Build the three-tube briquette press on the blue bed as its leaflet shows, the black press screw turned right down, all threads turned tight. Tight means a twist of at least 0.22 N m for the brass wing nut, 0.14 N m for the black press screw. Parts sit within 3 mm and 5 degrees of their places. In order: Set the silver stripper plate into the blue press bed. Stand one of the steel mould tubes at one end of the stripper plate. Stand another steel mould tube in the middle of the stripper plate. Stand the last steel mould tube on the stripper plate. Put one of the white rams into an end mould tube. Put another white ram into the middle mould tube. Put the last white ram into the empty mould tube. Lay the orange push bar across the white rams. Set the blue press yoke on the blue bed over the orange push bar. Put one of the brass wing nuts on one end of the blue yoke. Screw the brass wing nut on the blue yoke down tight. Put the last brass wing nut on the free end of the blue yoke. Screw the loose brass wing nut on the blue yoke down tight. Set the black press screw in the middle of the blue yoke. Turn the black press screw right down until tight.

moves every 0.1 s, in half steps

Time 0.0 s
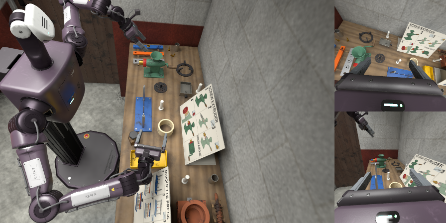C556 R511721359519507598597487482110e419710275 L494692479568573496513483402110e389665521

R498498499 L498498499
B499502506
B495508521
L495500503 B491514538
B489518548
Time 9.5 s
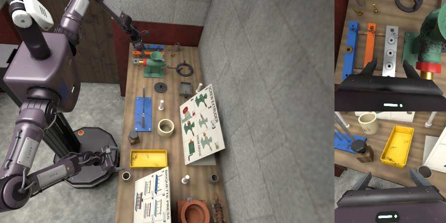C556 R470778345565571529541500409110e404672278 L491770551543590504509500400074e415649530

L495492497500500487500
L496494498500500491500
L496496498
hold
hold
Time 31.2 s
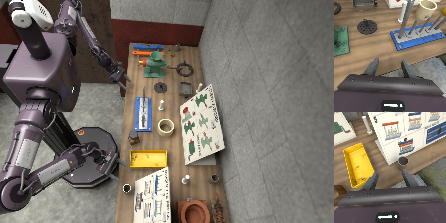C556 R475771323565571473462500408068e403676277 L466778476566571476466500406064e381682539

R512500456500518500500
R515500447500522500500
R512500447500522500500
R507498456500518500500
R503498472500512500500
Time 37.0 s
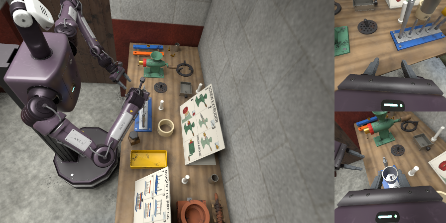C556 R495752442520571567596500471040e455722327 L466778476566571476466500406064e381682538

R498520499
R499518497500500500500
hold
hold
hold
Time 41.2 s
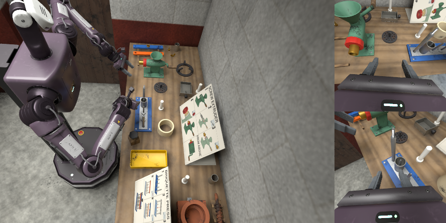C556 R480768434530571564591499458047e442731319 L473760494571570494492500400068e366675534

R457500405502526501500 L560438561500468500500
R474502396502524501500 L570442557500470500500e541524517
R482502393500522500500 L572446556502470501500e561524521
R484500392500520500500 L574450553502468501500e584518521
R485500391500522500500 L576452549500468500500
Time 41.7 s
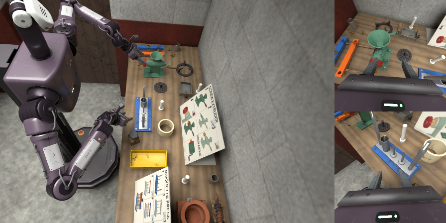C556 R474768405543571556579500439047e423720294 L494745510569571516522500402068e379680538

R484500390500522500500 L580454546500468500500
R484500390500522500500 L581458543500468500500
R485500391501522498500 L582462538500470500500
R485500391501522498500 L578466537502472501500
R484500390500522500500 L567470531502476501500
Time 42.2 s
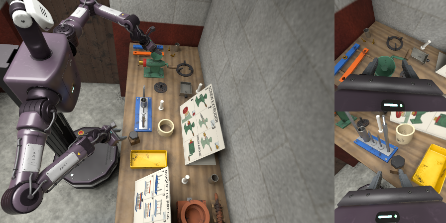C556 R469768374554571545564500423047e406691278 L517734522562571534548500413068e407680538

R484500390500522500500 L553476523500480500500
R486504393498522499500 L538482518500486500500
R491514398498524499500 L523488512500490500500
R500524414501522498500 L512492507
R511534440501520498500
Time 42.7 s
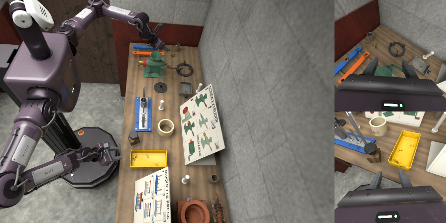C556 R467771350562571534548500412047e401667278 L525731526558571540557499418068e419679535

R514536465500516500500
R510530485500510500500
R506518497
hold
L497498501
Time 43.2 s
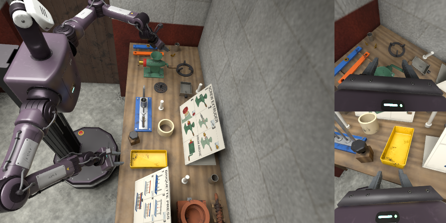C556 R470778345565570529541500409047e402674277 L525731526558571540557500418068e420679535

R498498499
hold
B501499498
B502494490
B504487478
B507480467
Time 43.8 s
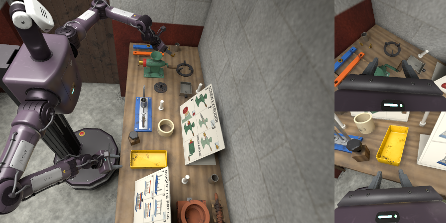C556 R469778338566571526536500407047e399674274 L531731516560571537553499415068e425679531

B509474457
B511469448
B512465440
B513461434
B513458429
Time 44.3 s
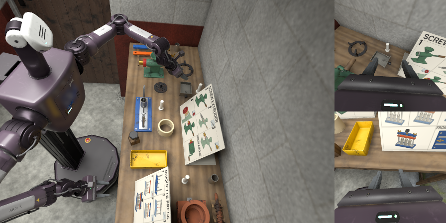C556 R457778299570571510515500401047e376674255 L558731459567571523533499406068e455679501

B513456425
B514454424
B514454424
B513456426
B513459430
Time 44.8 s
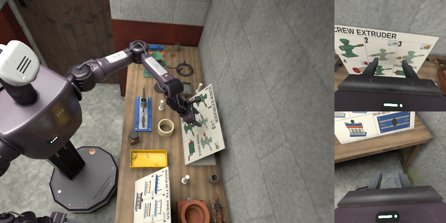C556 R429778255570571490485500401047e338673237 L572731379570571503504500400068e486679449

B513462436
B511466442
B509471450
B508476459
B507482470
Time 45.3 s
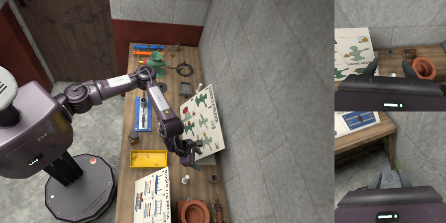C556 R403778232567570476466500406047e309673231 L567730325570571489484500401068e498679408

B504489481
B502496492
hold
hold
hold
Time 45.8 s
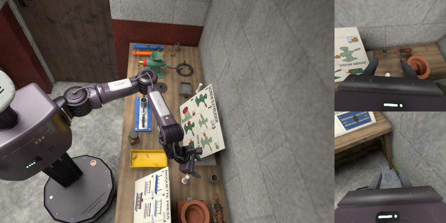C556 R400778230566571475464500407047e304674231 L567731320569571487482500402068e499679401

hold
hold
hold
hold
hold
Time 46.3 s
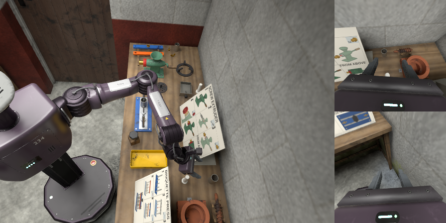C556 R400778230566571475464500407047e304674231 L567731319569571487482500402068e499679400

L512518505
L527538506
L542558508500498500500
L552574507
L559582509499498498500
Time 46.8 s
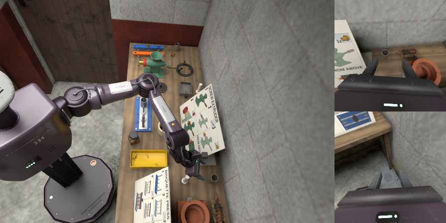C556 R400778230566571475464500407047e304674231 L578746320569571488483500401068e500682398

L560584511499498498500
L558582511500498500500
L553576509500498500500
L544562507499498498500
L533548506
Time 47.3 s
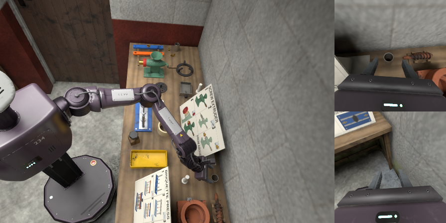C556 R400778230566571475464500407047e304674231 L593767323570571490486500401068e502689389

L523532506
L513520502
L505508503
hold
hold
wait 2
